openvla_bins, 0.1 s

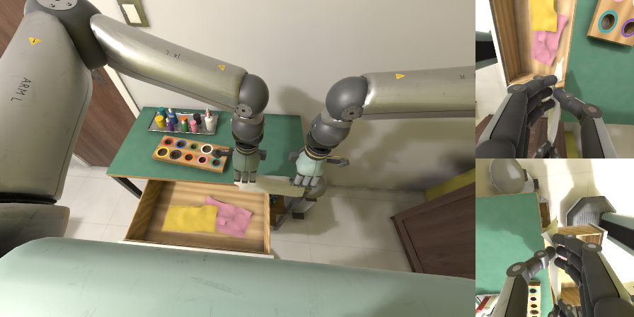R 200 65 580, 0 57 82, -8 82 -56, 0, tips 0 -8 144, 23 5 145, 0 9 147, -23 5 145. L 26 53 590, 1 56 83, 10 -82 56, 0, tips 0 7 144, 23 -5 145, 0 -11 147, -23 -5 145. Base. Head 5 56. Camera 1491, 0 -56 -83

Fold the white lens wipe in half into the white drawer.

129 128 128 128 128 128 0 128 128 128 128 128 128 128 128 128 128 128 128 129 128 128 128 128 128 1 128 128 128 128 128 128 128 128 128 128 128 128 128 133 128 128 128
